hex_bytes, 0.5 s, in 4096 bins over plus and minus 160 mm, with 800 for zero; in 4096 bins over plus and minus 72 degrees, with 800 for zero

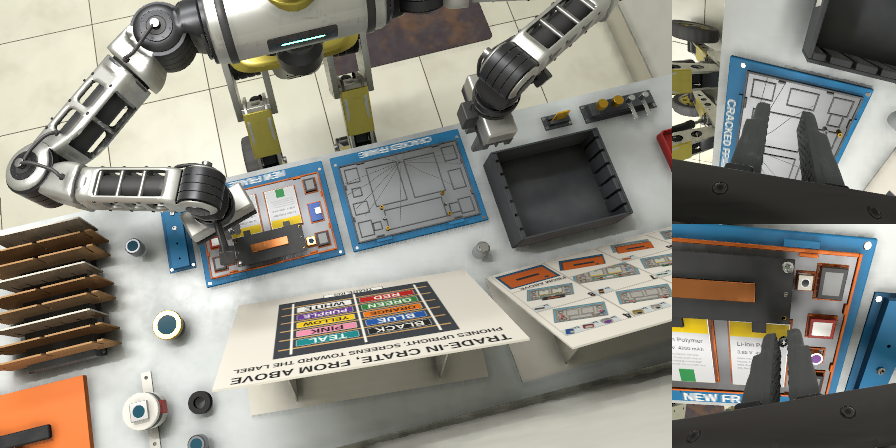R -211 946 277, 0 100 0, -85 0 -52, 8. L 225 878 426, 0 100 0, 24 0 -97, 25. Base. Camera 989, -2 96 29, 100 2 0

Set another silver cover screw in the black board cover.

9A44407F7800800800F04800800800800800800C5F800800800
